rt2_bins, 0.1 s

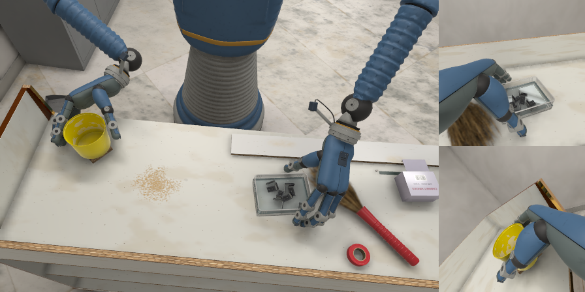R 776 -362 75, 92 24 -31, 25 -97 0, 154, tips 27 -18 196, 37 167 198, 7 168 199, -22 169 194. L 854 325 40, 16 -43 -89, -98 -19 -9, 154, tips 26 18 196, 37 -167 198, 7 -168 200, -22 -169 194. Camera 1263 98 936, -52 -3 -86, -14 99 5

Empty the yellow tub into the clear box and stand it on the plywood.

0 127 127 127 128 128 128 0 128 128 128 128 128 128 128 128 128 128 128 128 128 128 128 128 128 128 0 128 128 128 128 128 128 128 128 128 128 128 128
